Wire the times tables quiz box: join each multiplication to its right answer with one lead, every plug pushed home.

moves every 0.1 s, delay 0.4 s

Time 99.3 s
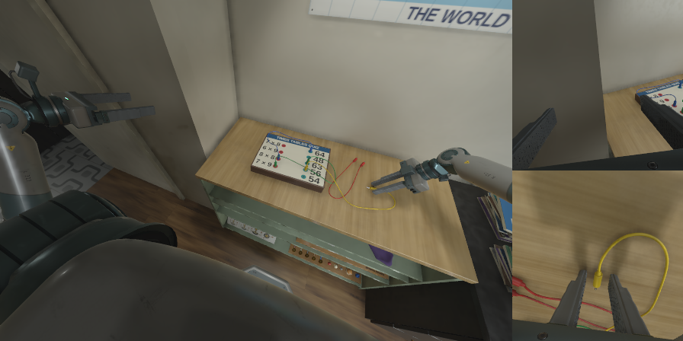C553 R632668351453587514472500404034e648573266 L410578375556536574580497441128e366621275

hold
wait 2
R498488500
R496475501
R490460505504496500500
R482452509508491499500
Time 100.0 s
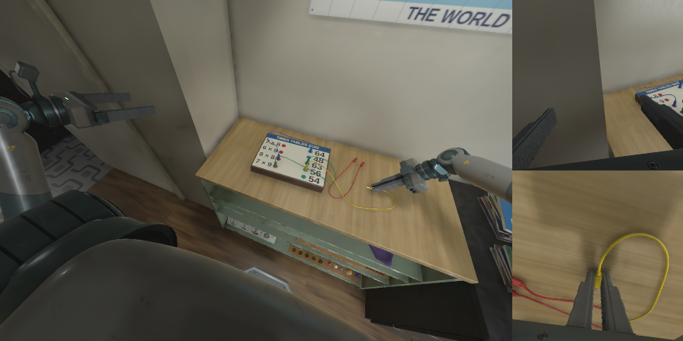C553 R632668351453587514472500404011e648573266 L410578375556536574580497441128e366621275

R471452516515484498500e506477496
R462456521521478497500
R457464525525474496500
R454470527527473495500
R452476528528472494500
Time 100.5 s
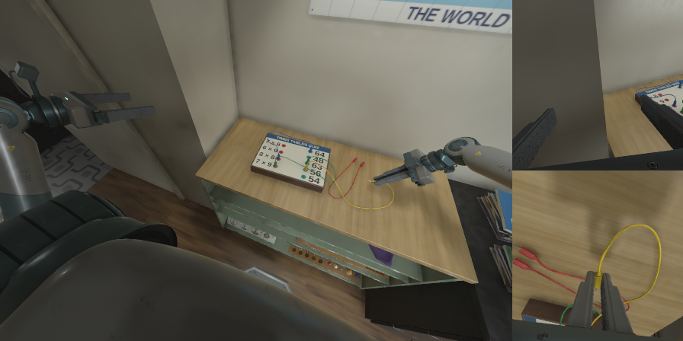C553 R627655354453587516478506403011e650567264 L410577375556536574580497441128e366621275

R451480528528473493500
R450482529528473491500e492505513
R449484529529474490500e491505515
R449487529529475489500e489505518
R449489529529475488500e488508517
